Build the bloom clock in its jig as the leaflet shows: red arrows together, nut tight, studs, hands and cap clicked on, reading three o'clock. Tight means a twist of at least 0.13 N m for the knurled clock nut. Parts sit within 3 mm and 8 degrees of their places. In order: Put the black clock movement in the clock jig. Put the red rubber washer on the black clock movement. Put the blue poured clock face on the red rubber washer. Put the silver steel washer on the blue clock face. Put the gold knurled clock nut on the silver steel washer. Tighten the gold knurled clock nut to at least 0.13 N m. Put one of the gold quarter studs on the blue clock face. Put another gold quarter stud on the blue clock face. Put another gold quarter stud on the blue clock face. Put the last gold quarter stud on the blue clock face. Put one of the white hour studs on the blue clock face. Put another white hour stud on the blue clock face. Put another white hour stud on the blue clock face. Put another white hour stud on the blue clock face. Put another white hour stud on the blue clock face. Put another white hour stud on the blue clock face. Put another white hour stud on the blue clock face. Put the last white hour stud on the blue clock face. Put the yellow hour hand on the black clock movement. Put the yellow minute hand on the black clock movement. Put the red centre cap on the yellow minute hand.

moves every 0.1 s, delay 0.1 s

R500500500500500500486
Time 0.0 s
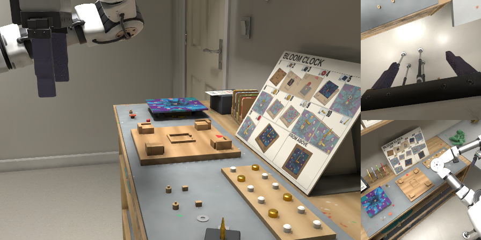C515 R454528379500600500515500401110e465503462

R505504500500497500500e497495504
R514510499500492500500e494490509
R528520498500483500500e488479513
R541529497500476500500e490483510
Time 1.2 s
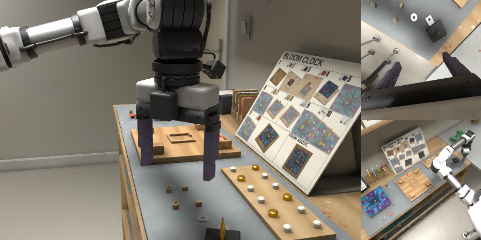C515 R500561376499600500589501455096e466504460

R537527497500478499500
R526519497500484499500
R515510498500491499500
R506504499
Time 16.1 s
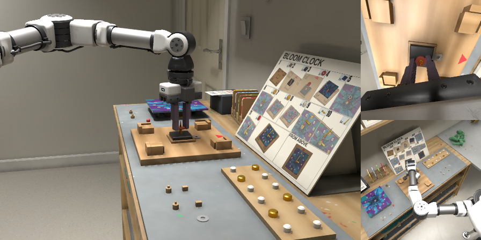C515 R499579496500600500584500554023e412513518

R500505500
R500506500
R500506500
R500506500
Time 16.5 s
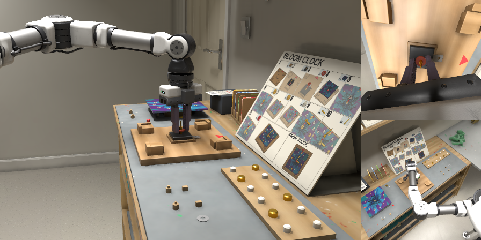C515 R499581496500600500584500554023e412514518

R500505500
R500503500
hold
hold
R500500500500499500514
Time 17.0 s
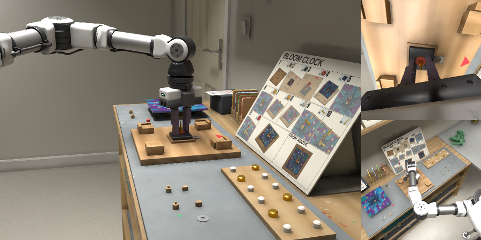C515 R499583496500600500584500554023e412515518

R500500500500499500511
hold
hold
R500498500
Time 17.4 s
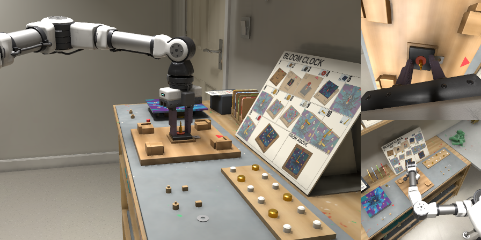C515 R499583496500600500584500554037e412515518

R500492500
R500481500
R500467500
R500461500
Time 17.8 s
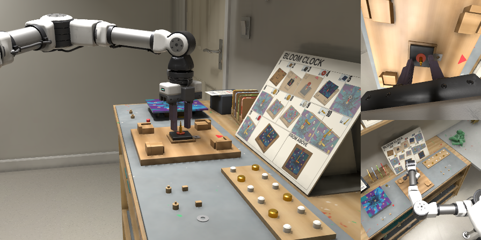C515 R499577496500600500584500554034e412513518

R500467500
R500479500
R500490500
hold
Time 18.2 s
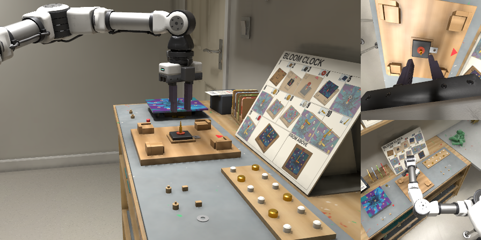C515 R499565496500600500584500554034e411506517

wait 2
B500499502
B502495511
B505489524
B507482538
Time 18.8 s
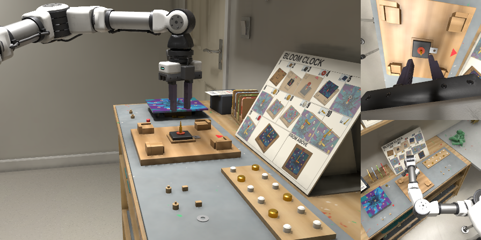C515 R498565498500600500583500555034e411506517

B510476550
B512471560
B514468568
B515466573
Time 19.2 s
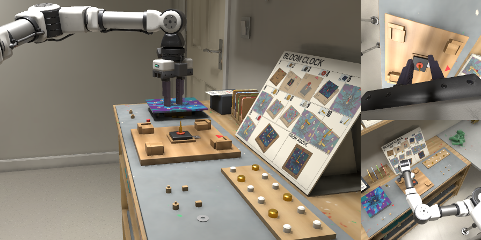C515 R492565512500600500575500566034e403506520

B515465575
B515465575
B515466573
B514468568
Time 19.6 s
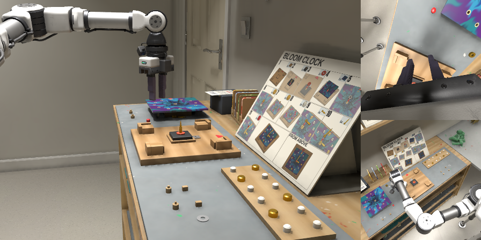C515 R479565534500600500559500581034e389506522

B512472560
B510477549
B507483538
B505489525
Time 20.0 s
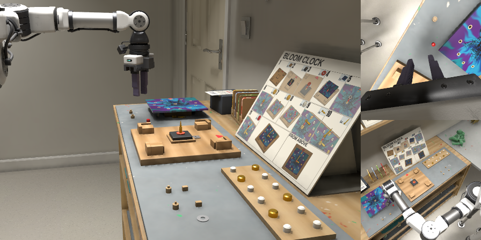C515 R464565549500600500544500590034e378506521

B502495511
hold
hold
hold
